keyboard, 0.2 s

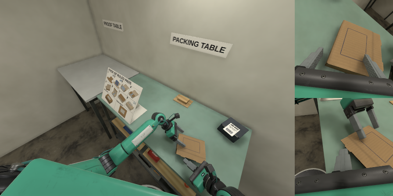R 204 623 166, -42 55 72, 78 -19 60, 0. L 224 646 309, 76 58 -30, -21 -22 -95, 100. Base. Camera 1592, 0 69 72, 100 0 0

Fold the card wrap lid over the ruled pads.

R> a7 w7 k1 q3 l1 L> a1 r2 s3 i1
